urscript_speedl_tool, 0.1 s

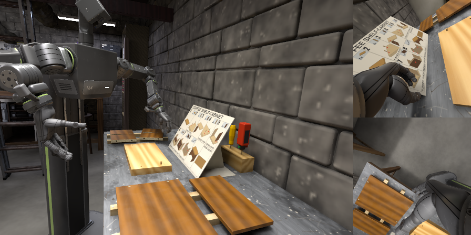R -264 175 502, 89 42 17, -41 91 -8, 81, tips 13 -10 103, 18 89 104, 3 90 105, -11 90 102, -24 88 86. L -52 304 1141, 4 100 -3, -81 5 58, 22, tips 13 -22 104, 20 -57 105, 5 -57 105, -8 -34 55, -18 -33 50. Base. Camera 406, 1 19 98, 100 -5 0

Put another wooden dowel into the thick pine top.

speedl(in_tool([0.000, 0.000, 0.000, 0.00, 0.00, 0.00]), a=5) # right
rq_move(0) # right
set_thumb([0.000, 0.000, 0.000]) # right
set_index([0.000, 0.000, 0.000]) # right
set_middle([0.000, 0.000, 0.000]) # right
set_ring([0.000, 0.000, 0.000]) # right
set_little([0.000, 0.000, 0.000]) # right
speedl(in_tool([-0.218, 0.076, -0.017, 0.04, 0.02, -0.33]), a=5) # left
rq_move(184) # left
set_thumb([0.000, 0.000, 0.000]) # left
set_index([0.000, 0.000, 0.000]) # left
set_middle([0.000, 0.000, 0.000]) # left
set_ring([0.000, 0.000, 0.000]) # left
set_little([0.000, 0.000, 0.000]) # left
set_base([0.000, 0.000, 0.00])
